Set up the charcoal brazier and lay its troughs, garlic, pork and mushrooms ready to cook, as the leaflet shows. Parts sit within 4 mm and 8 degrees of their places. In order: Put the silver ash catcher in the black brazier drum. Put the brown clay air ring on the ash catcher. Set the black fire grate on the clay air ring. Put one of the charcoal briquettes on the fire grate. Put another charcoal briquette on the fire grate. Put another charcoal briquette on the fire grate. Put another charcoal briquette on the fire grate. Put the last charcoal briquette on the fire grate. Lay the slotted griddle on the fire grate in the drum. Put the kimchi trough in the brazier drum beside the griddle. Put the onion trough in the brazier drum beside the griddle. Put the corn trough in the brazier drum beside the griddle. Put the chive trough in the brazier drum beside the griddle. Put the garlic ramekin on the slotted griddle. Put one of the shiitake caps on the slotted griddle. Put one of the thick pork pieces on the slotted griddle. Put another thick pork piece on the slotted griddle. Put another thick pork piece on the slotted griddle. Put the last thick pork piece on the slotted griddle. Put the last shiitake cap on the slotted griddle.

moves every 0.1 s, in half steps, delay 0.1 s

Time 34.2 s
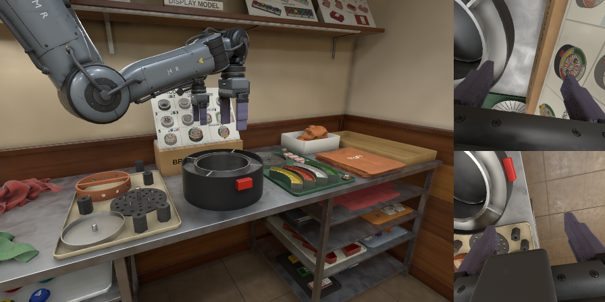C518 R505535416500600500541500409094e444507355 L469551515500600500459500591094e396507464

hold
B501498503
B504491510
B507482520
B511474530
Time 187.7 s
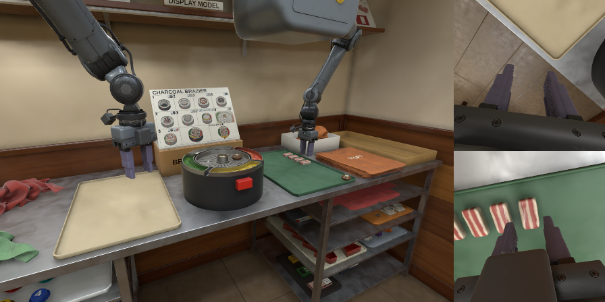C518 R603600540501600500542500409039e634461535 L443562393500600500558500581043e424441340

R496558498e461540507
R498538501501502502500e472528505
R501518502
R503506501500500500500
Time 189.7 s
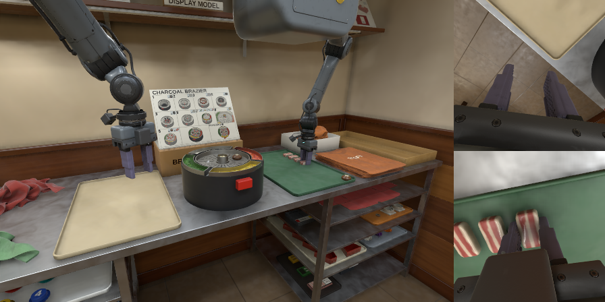C518 R603612540500600500541500409028e626470536 L443562393500600500558500581043e424441340

R453418459500516500500
R431424441500522500500
R416434429499524498500
R412442427499526498500
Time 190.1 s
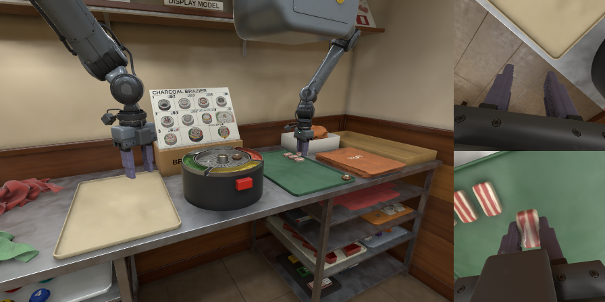C518 R590593529500600501528501404028e633461536 L443562393500600500558500581043e424441340

R410450424500528500500
R408456422500530500500e444522524
R407460420498532501500e423530525
R406462421500532500500e408538524
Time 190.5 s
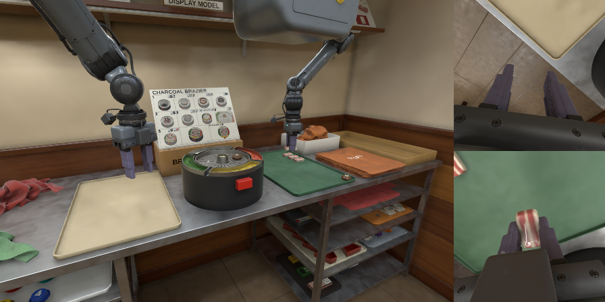C518 R571582512500600500506500400028e621465541 L443562393500600500558500581043e424441340

R407466420499532498500e393546517
R406468419500534500500e379548510
R406472419500534500500
R406474419499532498500
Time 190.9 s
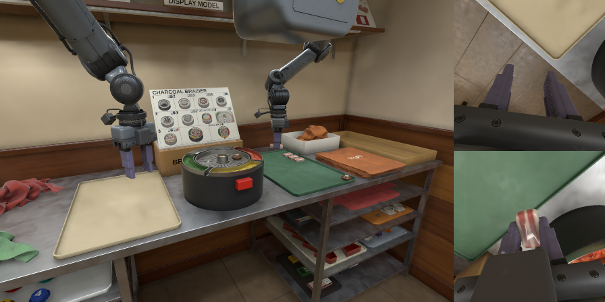C518 R552575497500600500484500401028e602473543 L443562393500600500558500581043e424441340

R403476418499530498500e340526478
R403480418500530500500e320492472
R405488420500528500500e322474459
R408498422500524500500e345474443
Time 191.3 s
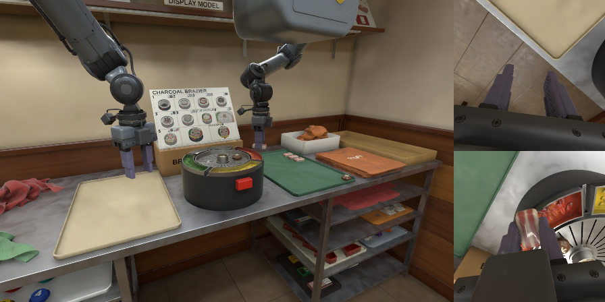C518 R528570477500600500460500409028e558477536 L443562393500600500558500581043e424441340

R420512431500520500500e390496437
R435526443500516500500e431518441
R459538460500512500500
R475542478498508501500
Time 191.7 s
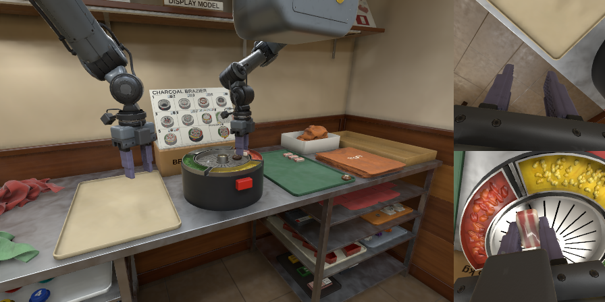C518 R512574462500600500447500415028e540479523 L443562393500600500558500581043e424441340

R490536492
R497524499
R499512498
R500504500
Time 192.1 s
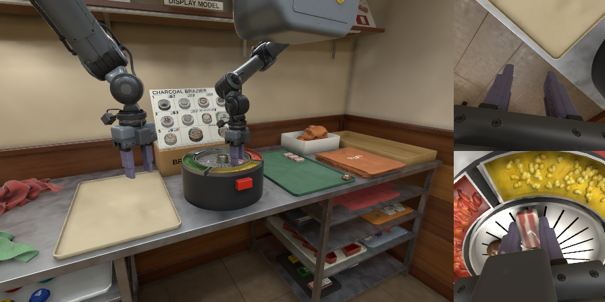C518 R510580461500600500445500417028e541482522 L443562393500600500558500581043e424441340

hold
hold
R500500500500500500510
hold
hold
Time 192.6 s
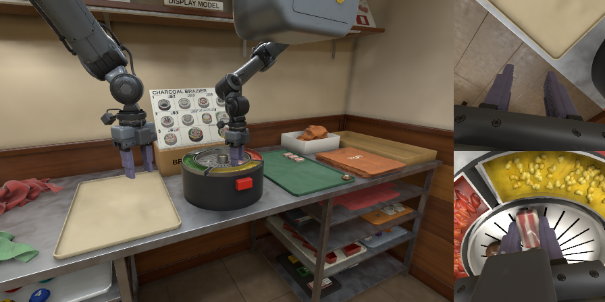C518 R510581461500600500445500417028e541482522 L443562393500600500558500581043e424441340

hold
hold
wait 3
R501468502
R506440508500498500500
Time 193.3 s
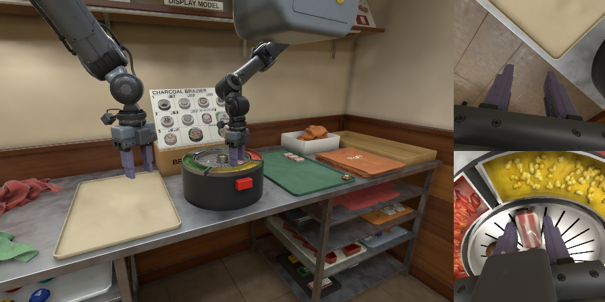C518 R510580461500600500445500417038e541481522 L443562393500600500558500581043e424441340

R527444540502492499500
R552464573502488499500
R567484595500484500500
R569500603500478500500
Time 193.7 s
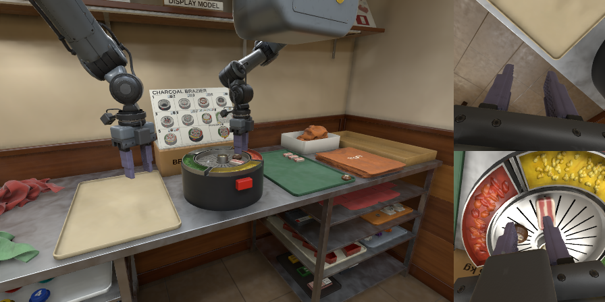C518 R518570472500600500451500413038e552473535 L443562393500600500558500581043e425441340

R571508604500476500500
R572512603500474500500e611456553
R574516602500472500500
R571518602500472500500
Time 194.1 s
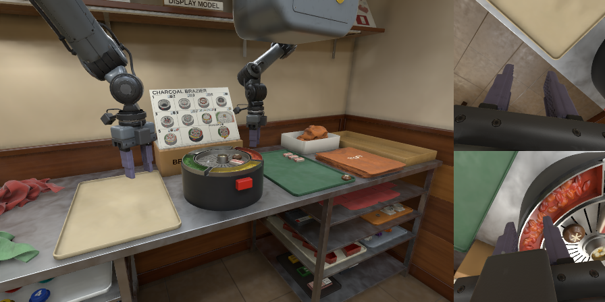C518 R532571492500600500466500406038e570466545 L443562393500600500558500581043e424441340

R571520602500470500500e625480514
R571520602500470500500e625486502
R571522602500470500500e615488492
R571524604500468500500e596484488
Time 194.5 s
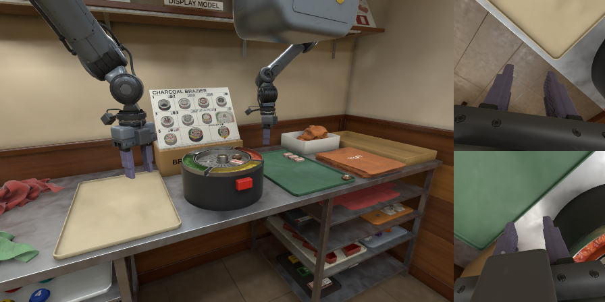C518 R548575515500600500487500401038e597460549 L443562393500600500558500581043e424441340

R572526603500468500500e583490483
R571524602500470500500e567496481
R572528599500470500500e550492485
R568530601501472502500
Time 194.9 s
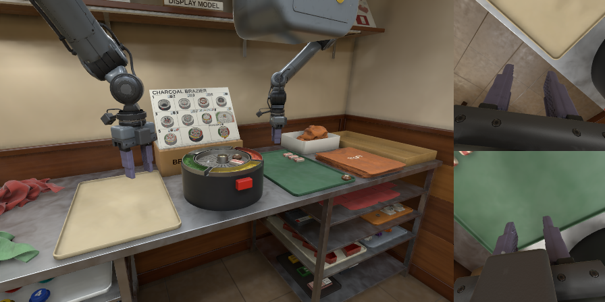C518 R563581537500600500510500401038e615458545 L443562393500600500558500581043e424441340

R567532599500474500500e522506490
R564534594500476500500
R558538582500482500500
R548538571503486501500
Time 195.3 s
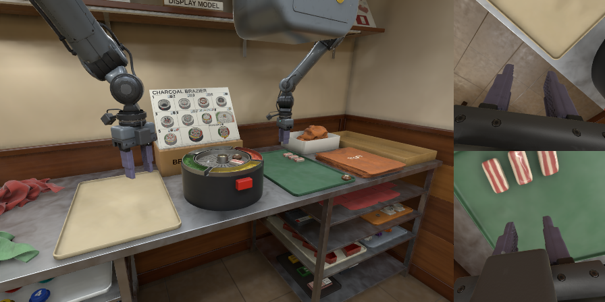C518 R579588559500600499530499405038e620459543 L443562393500600500558500581043e424441340

R538536552503488501500
R527534537500492500500
R515530522500496500500
R504522509
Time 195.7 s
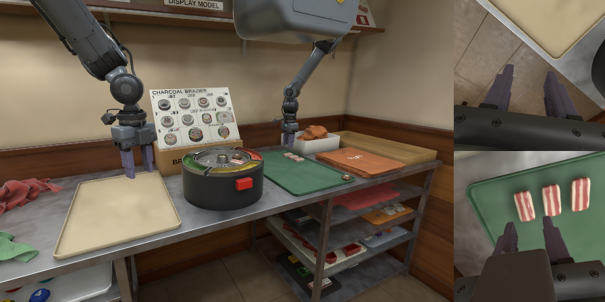C518 R588597572500600500539500408038e615465543 L443562393500600500558500581043e424441340

R501512502502498499500
hold
R501498502500500500500
hold
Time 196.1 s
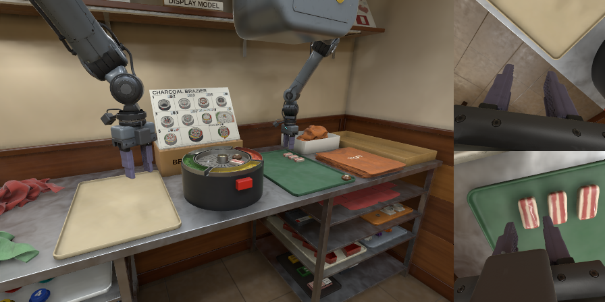C518 R588599573500600500540500408038e614466543 L443562393500600500558500581043e424441340

hold
R500532500
R500562500500498500500
R499560496
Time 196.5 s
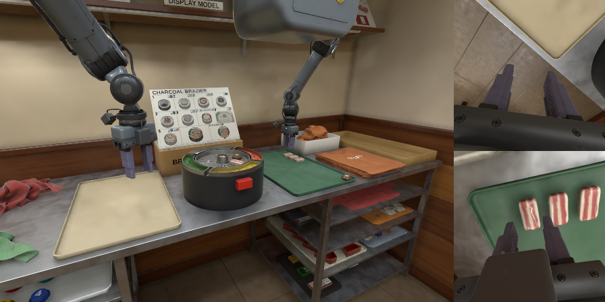C518 R588604573500600500540500408038e610471542 L443562393500600500558500581043e424441340

R500540500
R501518502
hold
R500500500
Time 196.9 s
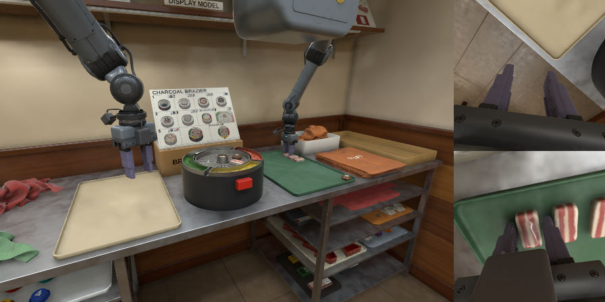C518 R588611573500600500541500409038e607476541 L443562393500600500558500581043e424441340

R500500500500500500487
hold
R500500500
hold
hold
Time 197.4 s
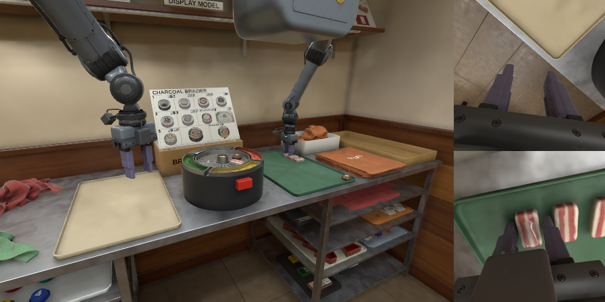C518 R588611573500600500541500409029e607476541 L443562393500600500558500581043e424441340

hold
hold
R500500500500500500495
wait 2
R494464494500502500500
R483428485500506500500
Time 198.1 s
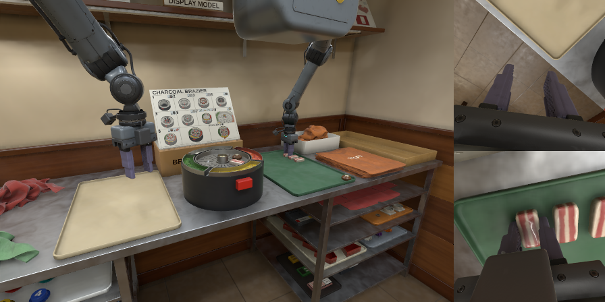C518 R588611573500600500541500409028e609473542 L443562393500600500558500581043e424441340

R463416470500510500500
R440424447500514500500
R422434432500518500500
R417444428500522500500
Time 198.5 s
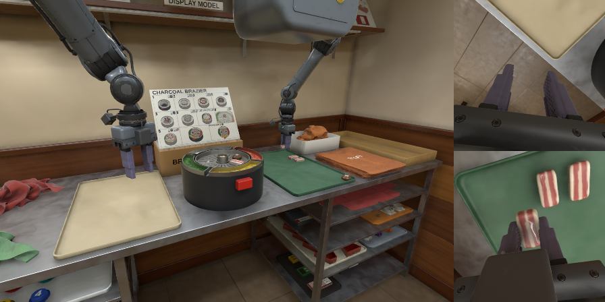C518 R578593564500600501532501405028e617462544 L443562393500600500558500581043e424441340

R415454425497522499500
R413460421497524499500e465500512
R410464424500526500500e454500514
R411466422500526500500e447510511
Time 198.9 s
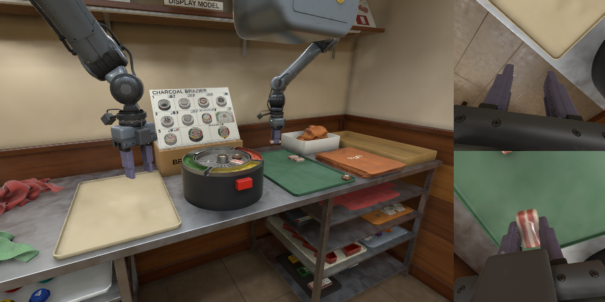C518 R562584549500600500517500401028e613461545 L443562393500600500558500581043e424441340

R412470420500526500500e440520507
R412472420500526500500e430520507
R410474421500528500500
R411476422500528500500
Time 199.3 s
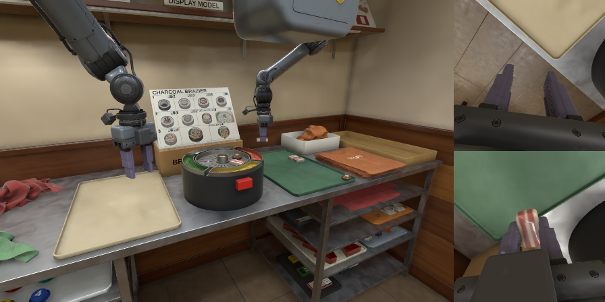C518 R542577532500600500497500400028e600464547 L443562393500600500558500581043e424441340

R412478420499528498500
R409480419499528498500
R407482420500526500500
R409484419500526500500
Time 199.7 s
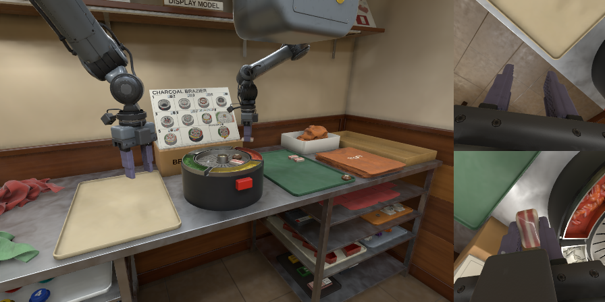C518 R519571512500600500473500404028e574471544 L443562393500600500558500581043e424441340

R410486421500526500500e395514462
R409490419500524500500e386498456
R411498422500520500500e392498448
R415508425500518500500e408512439
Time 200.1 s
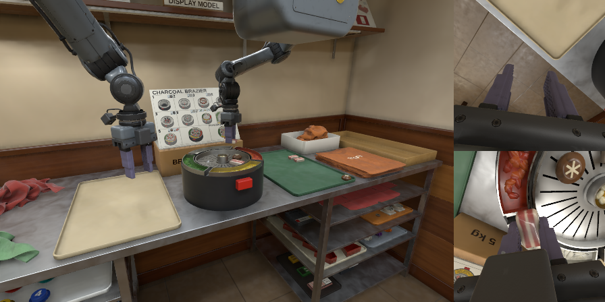C518 R502569496500600500457500409028e555473537 L443562393500600500558500581043e424441340

R428520433501516502500e426520437
R441530445501512502500
R460538466498508501500
R479542483498506501500
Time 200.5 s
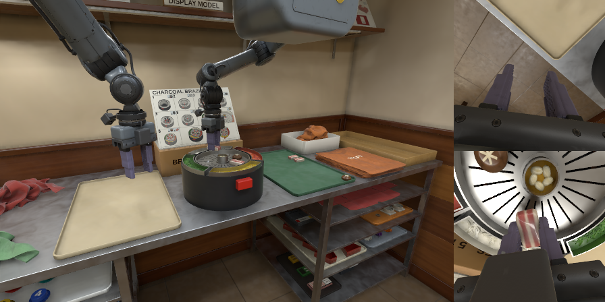C518 R485573481500600500447501415028e538476523 L443562393500600500558500581043e424441340

R493534493
R498522497
R500510500
hold
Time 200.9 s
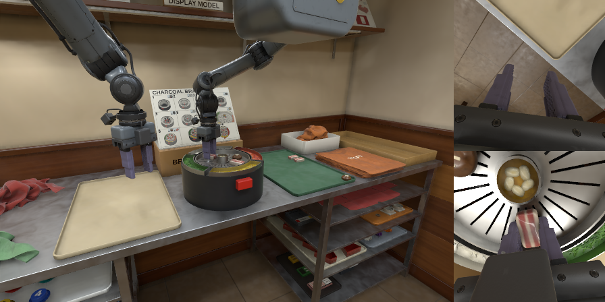C518 R482581479500600500445500417028e536480518 L443562393500600500558500581043e424441340

R501500502
hold
R500500500500500500510
R500500500
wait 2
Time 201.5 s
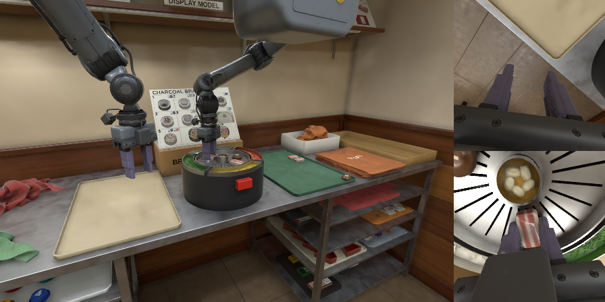C518 R482581479500600500445500417028e536480518 L443562393500600500558500581043e424441340

hold
hold
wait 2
R501468502
R510440508500498500500
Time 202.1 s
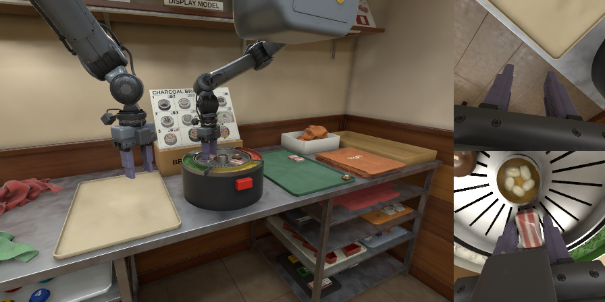C518 R483580479500600500445500417038e536479519 L443562393500600500558500581043e424441340

R538444532500492500500
R572464553502488499500e549456568
R593484570502484499500e568454575
R599500575499478498500e589468570
